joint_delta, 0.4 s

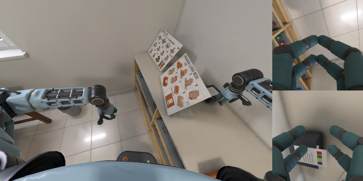R joints 48 75 -53 89 62 -84 -93, 475 -531 953, 8 -30 -95, -25 92 -31, 35, tips 19 -26 131, 19 26 131, -19 26 131, -19 -26 131. L joints 75 60 -98 131 70 -80 -17, 341 181 912, 0 0 -100, 0 100 0, 0, tips 18 7 130, 19 -6 130, -19 -8 130, -19 5 130. Torso joints 754. Base. Head 4 52. Camera 130 4 1447, 62 4 -79, 7 -100 0

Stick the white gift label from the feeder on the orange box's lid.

R499502500502501502500500t500499500i500500500m500500500r500500500 L500500500501499499502500t500498499i500503498m500504498r500496498 B509499542
